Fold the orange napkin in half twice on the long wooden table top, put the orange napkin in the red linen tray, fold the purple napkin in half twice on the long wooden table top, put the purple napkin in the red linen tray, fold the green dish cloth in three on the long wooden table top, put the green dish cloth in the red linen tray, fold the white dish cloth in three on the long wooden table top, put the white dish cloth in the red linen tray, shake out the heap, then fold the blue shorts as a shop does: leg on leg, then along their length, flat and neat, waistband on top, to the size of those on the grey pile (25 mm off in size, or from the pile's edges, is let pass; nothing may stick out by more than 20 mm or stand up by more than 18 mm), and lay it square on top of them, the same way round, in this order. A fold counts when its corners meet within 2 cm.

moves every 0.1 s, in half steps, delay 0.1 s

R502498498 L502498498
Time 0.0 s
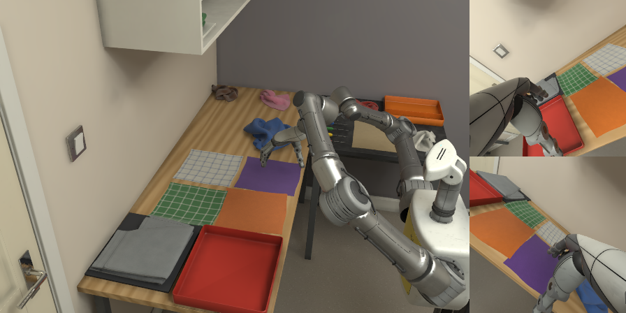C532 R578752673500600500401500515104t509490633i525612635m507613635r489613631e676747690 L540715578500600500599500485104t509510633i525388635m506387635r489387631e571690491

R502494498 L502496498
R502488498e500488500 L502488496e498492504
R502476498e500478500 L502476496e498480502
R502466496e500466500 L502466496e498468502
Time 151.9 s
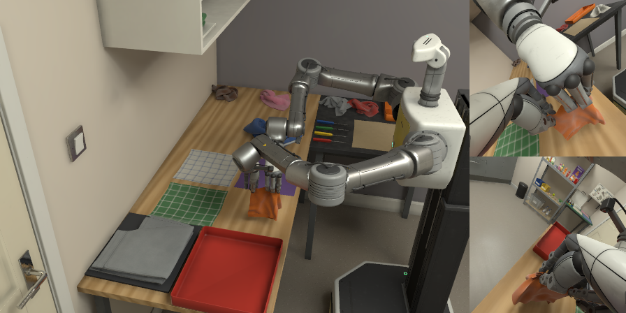C532 R538764608500600499485499401000t516538634i525552635m506551635r489552631e577690710 L517764611501600502485502401000t517460634i525446636m507446635r489448631e566697521

Rt503527489 Lt503471487
Rt503527489 Lt503471487
Rt503527489 Lt503471487
Rt503527489 Lt503471487
Rt503527489 Lt503471487
R502500502t503527489 L502500502t503471487
R504506506498500500500t503527489 L504506506498500500500t503471487
R504512510496500502500t503527489 L504512510496500500500t503471487
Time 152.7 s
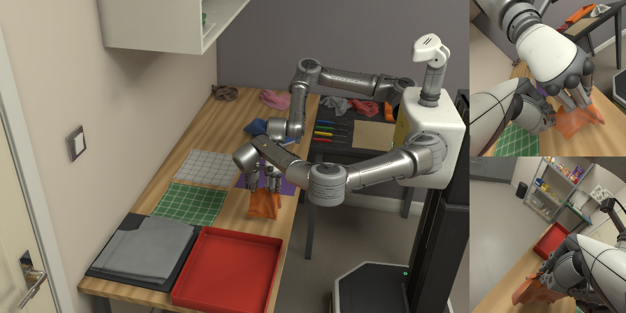C532 R538765608500600498485498401000t516538634i525552635m506551635r489552631e577690711 L517765611501600501485501401000t517460634i525446636m507446635r489448631e566697522

R504520516494500502500t503527489 L504520516494500502500t503471487
R506526520492502500500t503527489 L504524520492500502500t503471487
R508530524492500500500t503527489 L506528524492500502500t503471487
R508530526490500502500t503527489 L506530528490500502500t503471487
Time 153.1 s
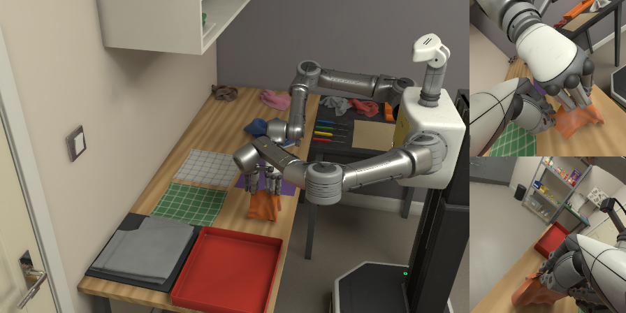C532 R538770612499600493485493401000t516538634i525552635m506551635r489552631e578695716 L517770615500600496485496401000t517460634i525446636m507446635r489448631e564698526

R508530530490500502500t503527489 L508530530490500502500t503471487
R508530532488500502500t503527489e514528536 L508528532490500502500t503471487
R508528534488500502500t503527489e516528536 L506526532488500502500t503471487
R508528534490500502500t503527489 L508526534488500504500t503471487
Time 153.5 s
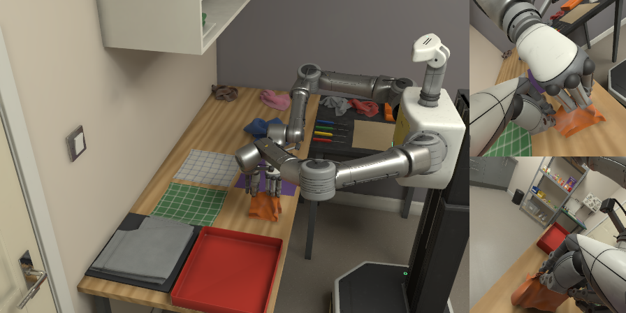C532 R539777618498599485485485402000t516538634i525552635m506551635r489552631e581701723 L518777621500599488485488402000t517460634i525446636m507446635r489448631e560700533

R508526536490500502500t503527489 L508524536490500504500t503471487
R508526534488500502500t503527489 L508524534490500502500t503471487e482504550
R508526534488500502500t503527489 L508526534488500502500t503471487
R510526534488500500500t503527489 L508524536488500504500t503471487
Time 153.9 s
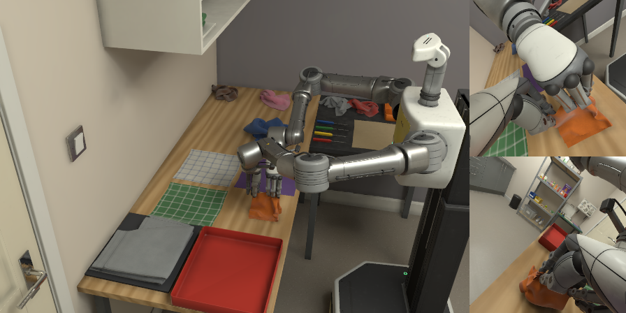C532 R540783625496597477485477404000t516538634i525552635m506551635r489552631e586708731 L520783628498598480485480403000t517460634i525446636m507446635r489448631e557700543

R510526534486500502500t503527489 L508524536488500504500t503471487
R508524534486502502500t503527489 L508524534486500502500t503471487
R508526536488500502500t503527489 L508522536486500502500t503471487
R508524536488500502500t503527489 L506522536486502504500t503471487
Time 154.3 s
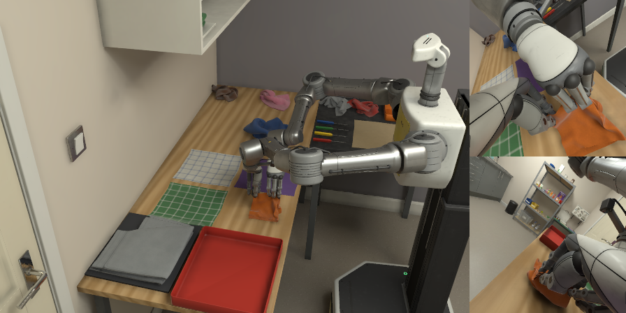C532 R541788632495595468485467407000t516538634i525552635m506551635r489552631e592718739 L521788635497595470486470406000t517460634i525446636m507446635r489448631e555701554

R508524534486500502500t503527489 L506524536488502504500t503471487
R508524532486500502500t503527489 L508524534488500502500t503471487
R508524530488500500500t503527489 L508522530488500502500t503471487
R506520524490500500500t503527489 L506518526490500502500t503471487
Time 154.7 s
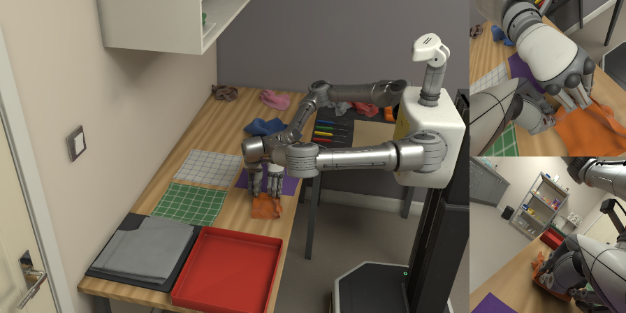C532 R543793639493591459486458410000t516538634i525551635m506551635r489552631e601730745 L522793642495592462486461409000t517460634i525446636m507446635r489448631e554704566

R506516518492500500500t503527489 L504514518492500502500t503471487
R504510512t503527489 L504508512t503471487
R504504504t503527489 L504504504498500502500t503471487
R502500500500500502500t503527489 Lt503471487
